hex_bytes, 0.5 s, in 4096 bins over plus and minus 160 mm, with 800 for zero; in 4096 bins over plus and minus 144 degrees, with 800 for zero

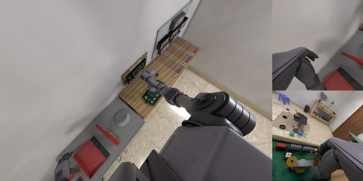R 175 905 349, 0 100 0, 32 0 -95, 30, tips 15 24 124, 22 69 125, 5 69 126, -11 40 66, -27 38 59. L -385 691 -212, -9 100 -1, 63 5 -78, 96, tips 15 12 123, 26 -105 124, 5 -106 125, -16 -106 122, -40 -102 103. Base. Camera 1805, 0 93 36, 100 0 0

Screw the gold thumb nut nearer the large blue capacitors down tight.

7FD80B80D800800800AF6800800800800800800800800800800800800800800800800800800800800800000800800800800800800800800800800800800800800800800800800
